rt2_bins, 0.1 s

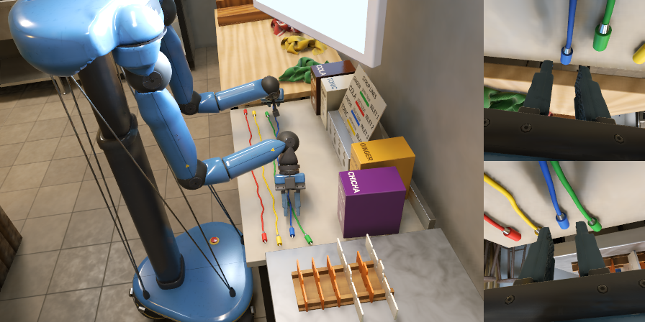R 410 -263 834, -8 -62 -78, 99 -13 0, 28. L 450 393 834, 11 64 -76, -98 17 1, 28. Base. Camera 283 -1187 1838, -1 77 -64, 99 -9 -12

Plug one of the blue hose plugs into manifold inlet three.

0 128 126 127 128 128 129 179 128 129 127 128 128 129 178 128 128 128
